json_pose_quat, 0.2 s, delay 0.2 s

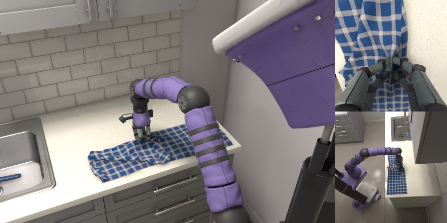R 412 -459 955, 0 0 -100, 52 -85 0, 0, tips 18 -6 148, 18 9 148, -18 7 148, -18 -9 148. Camera 168 629 1860, 10 -82 -57, -99 -12 0
{"arm": {"position": [0.412, -0.459, 0.955], "rotation": [0.001, -0.962, -0.272, 0.001], "gripper": 0.000, "thumb": [0.018, -0.006, 0.148], "index": [0.018, 0.009, 0.148], "middle": [-0.018, 0.007, 0.148], "ring": [-0.018, -0.009, 0.148]}}

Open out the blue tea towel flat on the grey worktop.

{"arm": {"position": [0.418, -0.460, 0.975], "thumb": [0.018, 0.012, 0.139], "index": [0.018, -0.016, 0.135], "middle": [-0.018, -0.018, 0.135], "ring": [-0.018, 0.017, 0.135]}}
